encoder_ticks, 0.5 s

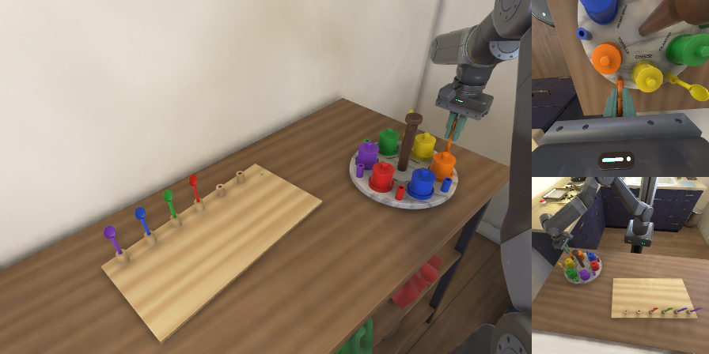R joints 41 56 56 0 68 41, 508 -471 111, 0 0 -100, 99 14 0, 7. Torso joints 503. Base. Camera 99 313 631, 68 -36 -64, -52 -85 -7
2511,2685,2684,2047,2822,2517,7,503,0,0,2048

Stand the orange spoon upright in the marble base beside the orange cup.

2511,2695,2690,2047,2806,2517,0,503,0,0,2048
